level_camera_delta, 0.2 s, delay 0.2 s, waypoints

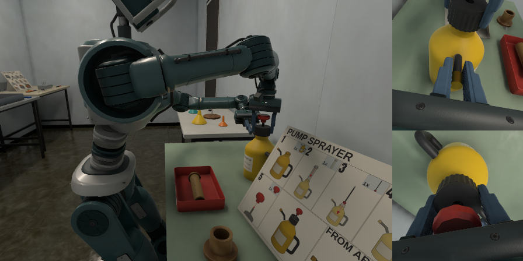R 257 248 858, 0 100 0, -93 0 36, 56. L 247 283 950, 11 42 -90, -99 1 -12, 16. Base. Camera 448, 0 29 96, 100 -1 0

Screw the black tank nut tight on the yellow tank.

R500500501500559499490 L500500500500500500492 B500500500
